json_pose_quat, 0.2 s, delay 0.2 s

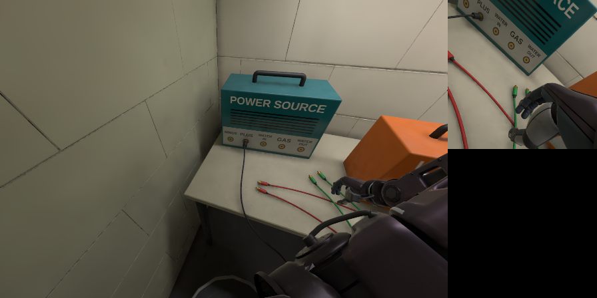R 172 -498 902, 1 3 -100, 78 -62 -1, 23, tips 13 22 104, 20 57 105, 5 57 105, -9 34 55, -18 33 49. Base. Head -28 43. Camera 123 -42 1360, 65 -34 -68, -46 -89 0
{"arm": {"position": [0.172, -0.498, 0.902], "rotation": [0.012, -0.901, -0.434, -0.013], "gripper": 0.023, "thumb": [0.013, 0.022, 0.104], "index": [0.020, 0.057, 0.105], "middle": [0.005, 0.057, 0.105], "ring": [-0.009, 0.034, 0.055], "little": [-0.018, 0.033, 0.049]}, "base": [0.000, 0.000, 0.000], "head": [-0.483, 0.750]}

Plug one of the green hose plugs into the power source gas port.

{"arm": {"position": [0.187, -0.510, 0.899], "rotation": [0.112, -0.900, -0.418, -0.046], "thumb": [0.013, 0.021, 0.104]}}
